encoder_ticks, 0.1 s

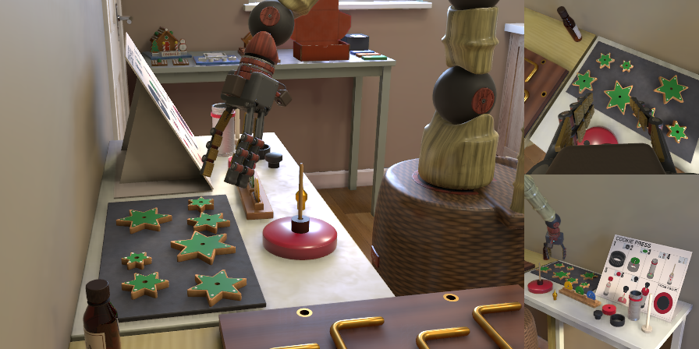R joints -15 1 17 116 34 24 -49, 548 209 160, 34 33 -88, 59 -80 -7, 75. Torso joints 228. Camera 563 1211 512, -8 -94 -34, -100 8 0
1873,2057,2247,3370,2435,2320,1494,75,228

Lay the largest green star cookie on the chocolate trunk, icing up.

1882,2096,2301,3321,2539,2290,1371,95,228
